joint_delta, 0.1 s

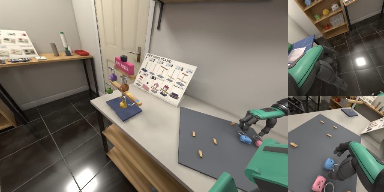R joints 101 111 -91 46 126 -111 -98, 143 -693 879, -19 19 -96, 72 70 0, 58, tips 15 10 124, 24 83 125, 6 83 125, -10 40 66, -21 39 60. L joints 96 141 -39 127 115 -85 35, 253 463 1117, 11 -17 -98, -82 -57 1, 96, tips 15 12 123, 21 -106 124, 4 -106 125, -13 -107 122, -28 -104 102. Torso joints 161. Base. Head -31 23. Camera 184 -48 1220, 68 -47 -56, -50 -86 12

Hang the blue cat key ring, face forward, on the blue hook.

R523532440547526559520499t500500500i500501500m500500500r500500499l501500500 B500500500
